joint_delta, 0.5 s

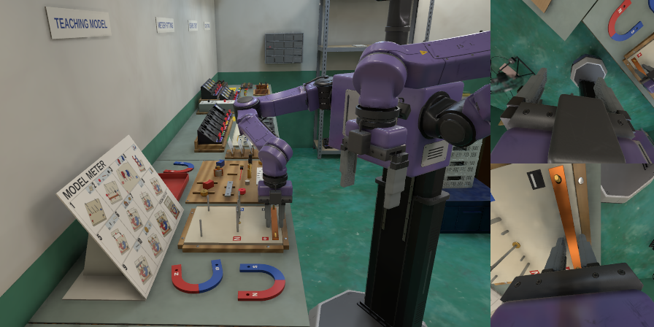R joints 79 29 85 106 -71 -99 51, 429 -41 25, 0 0 -100, -85 53 0, 27. L joints 161 49 26 105 -22 -98 59, 464 315 277, 0 0 -100, 0 -100 0, 94. Torso joints 726. Base. Camera 947 730 558, -45 -82 -35, -87 49 -2

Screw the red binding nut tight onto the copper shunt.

R534589523575557460416515 L499499501501499501501500 T501 B500500500
